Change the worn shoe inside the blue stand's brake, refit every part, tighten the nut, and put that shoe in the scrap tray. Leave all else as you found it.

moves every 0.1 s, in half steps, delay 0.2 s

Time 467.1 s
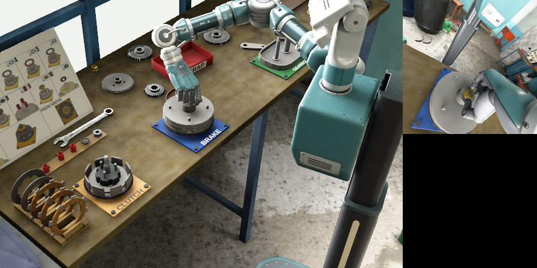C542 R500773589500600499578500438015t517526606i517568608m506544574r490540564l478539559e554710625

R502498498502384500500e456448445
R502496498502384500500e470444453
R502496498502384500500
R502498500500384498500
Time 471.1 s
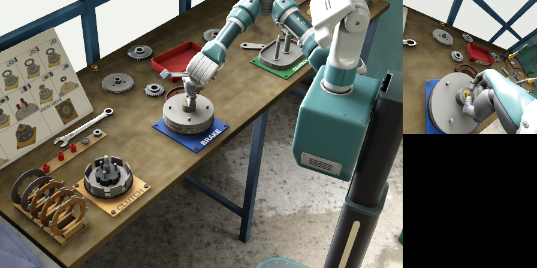C542 R501773590500600500500500600006t517532607i518561609m506545563r490542556l478541551e554698622

R496502497502610500500e460488454
R496502499502610500500
R496502499500610500500
R496502499500610500500e490528500
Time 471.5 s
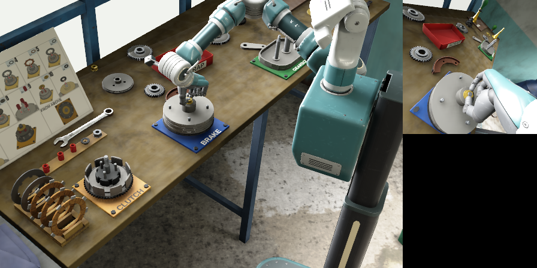C542 R501773590500600500568500573006t517532607i518561609m506545563r490542556l478541551e546695613

R496502499500608500500
R496504499502608500500
R498504500500602502500e514516523
R498504500500584500500
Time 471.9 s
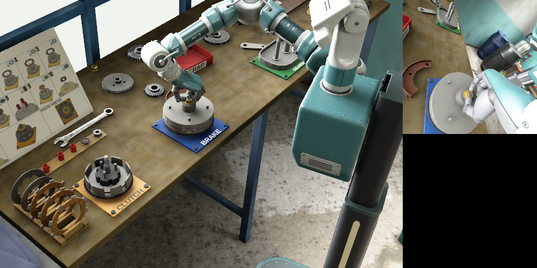C542 R501773589500600500600500508006t517532607i518561609m506545563r490542556l478541551e545700614

R498504500500564500500
R498504500502554500500
R498504500502552502500e521516527
R498504500500552502500
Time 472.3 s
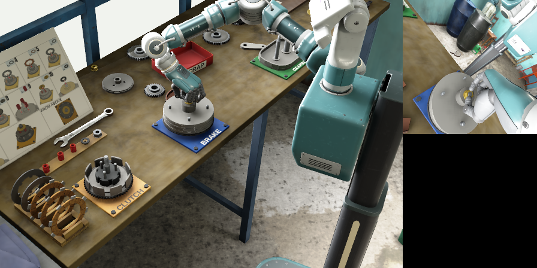C542 R501773589501600500592500460006t517532607i518561609m506545563r490542556l478541551e549701618

R498504500500552502500
R498504500500552500500
R498504500500552500500
R498504500500552500500
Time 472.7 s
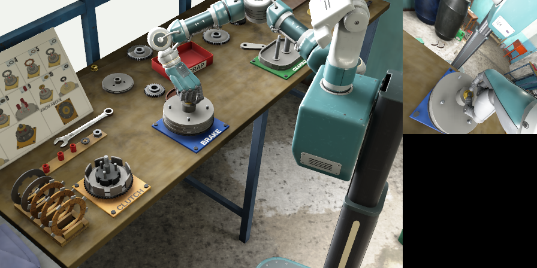C542 R501773589500600500573500432006t517532607i518561609m506545563r490542556l478541551e554703624

R498504500502548500500i506474480r500501500
R498504500502538500500
R498504498500526500500
R498504498500520502500
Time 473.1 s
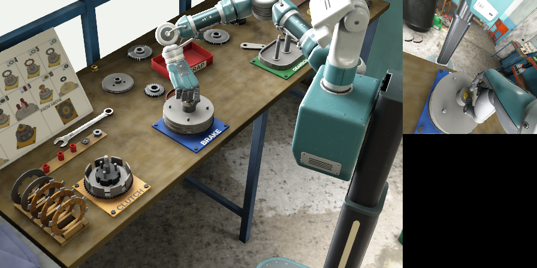C542 R500773589500600500549500413006t516532607i518562609m506545563r490543556l478541551e559703628

R498504498500520502500
R498504498502520500500
R496504497500520500500
R496504497500518500500
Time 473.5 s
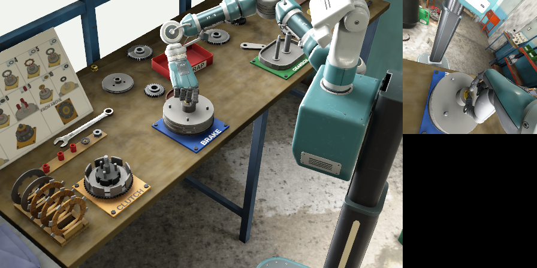C542 R500773589500600500538500408006t516532607i518562609m506545563r490543556l478541551e562703630

R498504498500520500500
R500500498500496500500
hold
hold
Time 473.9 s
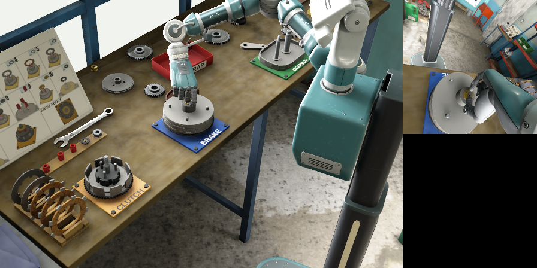C542 R500773590500600499532500405006t516532607i518562609m506545563r490543556l478541551e564703631

hold
hold
hold
hold
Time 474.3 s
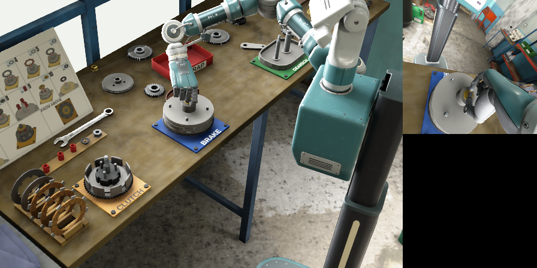C542 R500773590500600499536499407006t516532607i518562609m506545563r490543556l478541551e563703630

Rt506525483i506474479
hold
hold
R498502498502500500500t504518491i503481488
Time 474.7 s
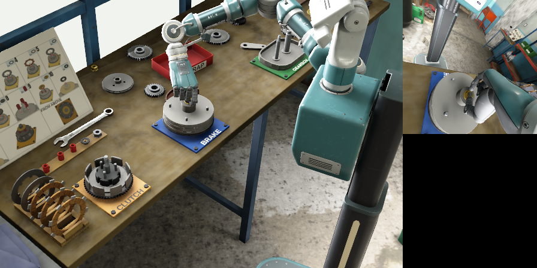C542 R500773590500600499536499407006t516532607i518562609m506545563r490543556l478541551e563703630

R498504498502498500500t501504498i501495498
R498506498500494500500t500499500i500501500
R498506498500492500500t499498500i499502500
Rt500498500i499503500
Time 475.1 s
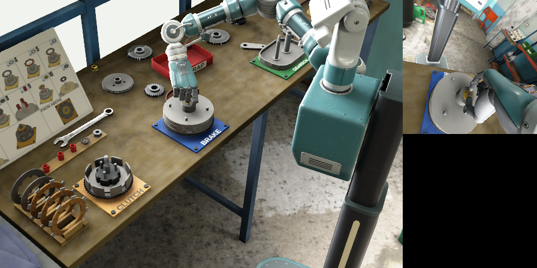C542 R500773589500600500538500408007t516532607i519562609m506545563r490543556l478541551e562703630

Rt500497500i499503500
Rt500495500i499506500m500499503r500499502l500499501
Rt501497500i499504499m500499506r500498504l501497503
Ri499502499r500499503l501498505
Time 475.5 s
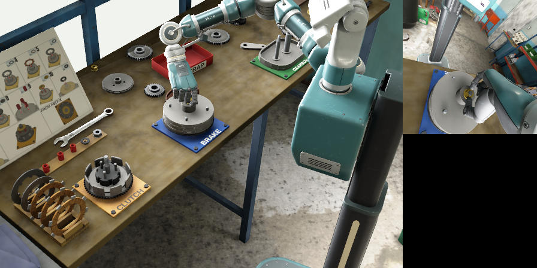C542 R500774589500600500540500408012t516528607i518566609m506545563r490543557l478541551e562703629

R502488498m500500506r500499506l501499503
R500470498m500500506l500500502
R500454498i500499500r500499505l500501503
R501448496r500500502
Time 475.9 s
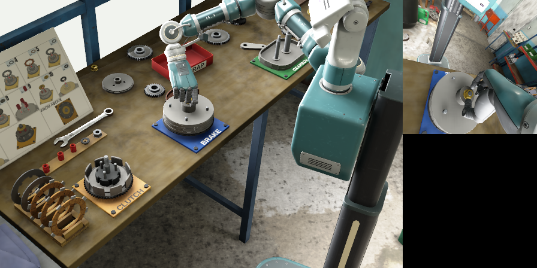C542 R500771590500600500540500408015t517526607i517568608m506544572r490541563l479539555e562702630

R503458496r500500502l500500503
hold
R500494498
Rl501500501
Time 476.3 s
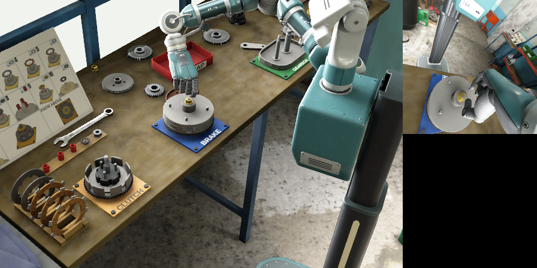C542 R500763589500600500540500408014t517526607i517568608m506544574r490540566l478539559e563699629

hold
hold
Rt501497504i500504506m499500505
Rt501488513i500516515m499504523
Rt501474517i502529516m498527543
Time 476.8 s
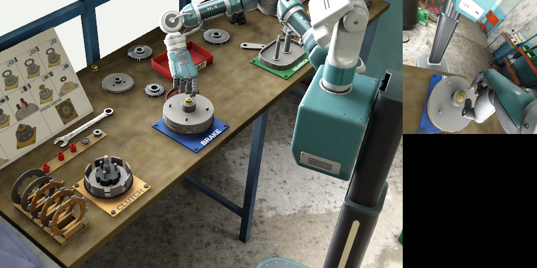C542 R500763590500600500540500408015t517526608i517568610m506544575r490540566l479539560e563699629

Rt499467511i503529509m500552544
Rt499475504i506520502m501556527
Rt498487500i505510499m502538508
Rt498494499m501517500
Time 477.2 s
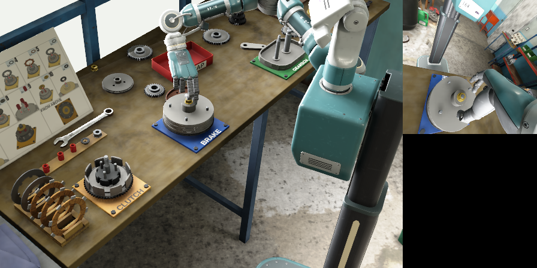C542 R500763590500600500540500408087t517493624i520602625m505589625r490540566l479539560e563699629

hold
hold
R500482500500494500500t500502501i500497501m500497500
R499464504500484500500t500508501i500492501m500491500
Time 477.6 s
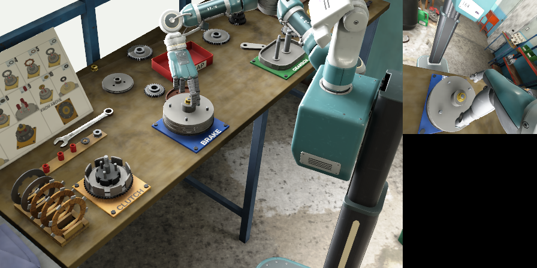C542 R500763590500600500540500408096t515488623i523606624m506606625r490540566l479539560e563699629

R497460516500462500500t500511501i500489501m500488500
R495472527500438500500t500514501i501488500m500488500
R493488537500420498500i501489500m500488500
R492496539500412498500i500489500m500488500e449504460
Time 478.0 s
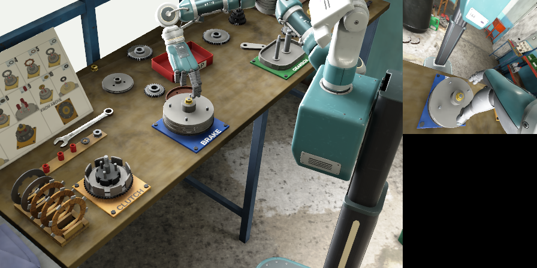C542 R499757593500600500561500421081t515498625i523594626m506594625r490540566l479539560e559698626

R494502542502410500500t500503498i500488500m500488500e454500463
R494504542502408500500t500508499i500488500m500488500e465484461
R494508544502408498500t500511500i500488500m500488500e472484466
R494510544502408498500t500512500i500488500m500488500e482484476
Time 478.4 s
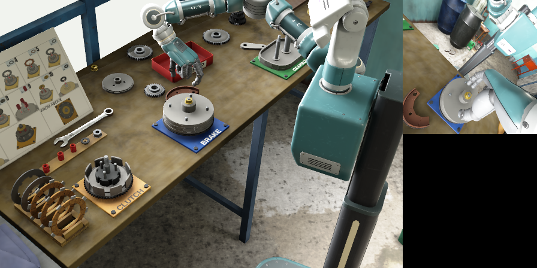C542 R497757602499600499596500471058t515507624i524579626m506579626r490540566l479539560e551697619

R494512544500408500500t500511500i500489500m500489500e493474482
R494514544500408500500t500510500i500494500m500494500e504474491
R494512542502408500500t500510500i500496500m500496500
R494514542502408500500t500503499i500496499m500497499
